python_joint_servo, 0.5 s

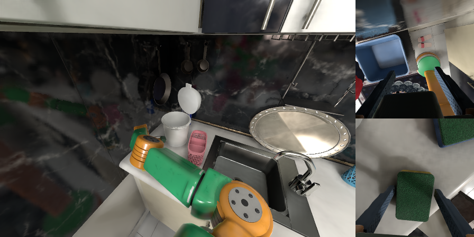R joints 90 -3 127 46 58 62 98, 452 -298 22, -2 -7 -100, -74 67 -3, 80. L joints 134 24 -124 59 129 -100 27, 420 182 300, 0 0 -100, 0 -100 0, 80. Torso joints 889. Camera 113 -71 575, 49 -66 -57, -80 -60 1
right.servo_j([1.566, -0.058, 2.221, 0.809, 1.016, 1.085, 1.707])
right.gripper.move(0.080)
left.servo_j([2.330, 0.424, -2.158, 1.030, 2.257, -1.748, 0.466])
left.gripper.move(0.080)
torso.move(0.889)

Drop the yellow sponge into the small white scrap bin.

right.servo_j([1.555, -0.053, 2.220, 0.791, 1.015, 1.085, 1.715])
right.gripper.move(0.051)
